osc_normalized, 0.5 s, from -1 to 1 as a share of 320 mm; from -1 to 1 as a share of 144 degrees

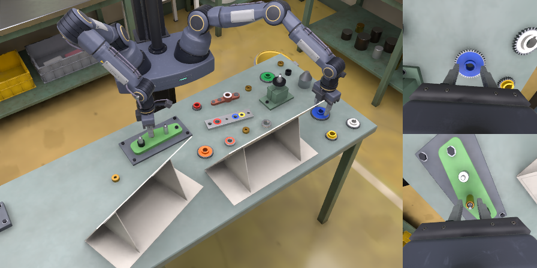R 420 -153 911, 0 0 -100, 99 -17 0, 34. L 531 573 886, 0 -1 -100, 96 27 0, 51. Base. Camera 1497 -267 2091, -63 19 -75, 32 95 -3

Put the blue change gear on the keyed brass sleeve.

[0.000, 0.000, 0.000, 0.000, 0.000, 0.000, 0.37, -0.002, -0.001, -0.029, 0.000, 0.000, 0.000, 0.08, 0.000, 0.000, 0.000]
